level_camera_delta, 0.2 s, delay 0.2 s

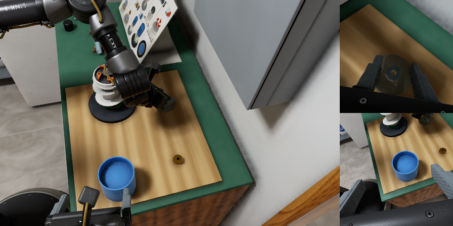R -113 557 184, -7 65 76, 99 -3 12, 110. L 34 779 631, 49 71 51, 72 0 -69, 46. Camera 837, 5 81 58, 100 -6 0

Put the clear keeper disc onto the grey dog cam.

R500500500 L499516499500500500500
